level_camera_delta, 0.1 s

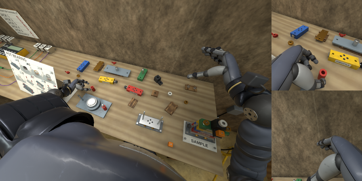R 235 264 292, -53 53 66, 50 -43 75, 96, tips 15 -12 123, 21 106 124, 4 106 125, -13 107 122, -28 104 102. L -352 609 427, 62 73 27, 40 0 -92, 27, tips 15 -17 125, 15 -76 126, 6 -43 74, -10 -40 66, -21 -39 60. Base. Camera 677, 0 84 54, 100 0 0

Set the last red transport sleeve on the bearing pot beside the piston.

R500500500 L509515502501499500493t500496500i500506500m500500500l501500500
